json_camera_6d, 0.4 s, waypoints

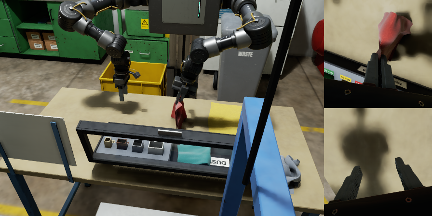R -199 -66 1415, -1 83 55, -15 54 -82, 60. L 78 -30 1303, -27 75 60, 95 31 4, 3. Base. Camera 884, 0 -80 -60
{"right": {"position": [-0.199, -0.066, 1.415], "rotation": [0.988, 0.090, -0.125, -0.154, 0.545, -0.824], "gripper": 0.060}, "left": {"position": [0.078, -0.030, 1.303], "rotation": [0.159, -0.584, 0.796, 0.949, 0.314, 0.041], "gripper": 0.003}, "base": [0.000, 0.000, 0.000]}

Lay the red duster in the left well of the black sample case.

{"right": {"position": [-0.199, -0.066, 1.416], "rotation": [0.988, 0.090, -0.125, -0.154, 0.545, -0.824], "gripper": 0.060}, "left": {"position": [0.096, -0.045, 1.263], "rotation": [0.156, -0.590, 0.792, 0.918, 0.383, 0.105], "gripper": 0.000}, "base": [0.000, 0.000, 0.000]}
